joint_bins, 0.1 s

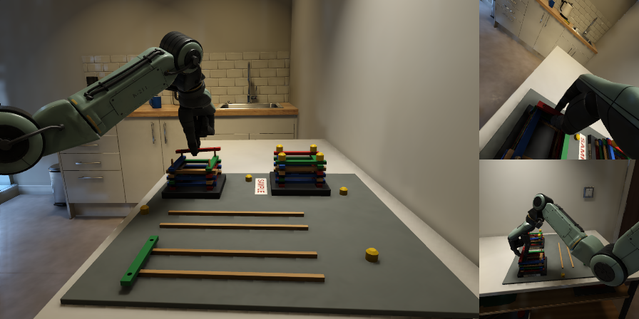R joints -34 23 97 26 -93 -40, 505 409 108, 2 0 -100, 14 99 0, 1, tips 20 42 148, 22 70 150, 8 54 76, -13 52 67. Torso joints 690. Base. Camera 605 -366 284, 2 96 -26, 100 -3 -2

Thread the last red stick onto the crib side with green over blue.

128 128 128 128 128 128 0 128 128 128 128 128 128 128 128 128 128 128 128 128 128 128 128
